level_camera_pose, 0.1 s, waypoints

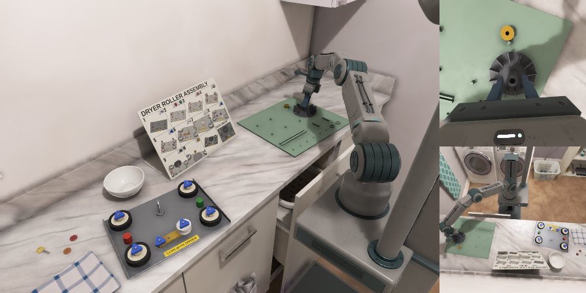R 423 760 1417, -11 99 7, 50 0 86, 40. Base. Camera 821, -2 59 81, 100 4 0
R606690604489599507550500586040 B500500500

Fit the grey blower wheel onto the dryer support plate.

R606692604490599507551500586040 B501500500
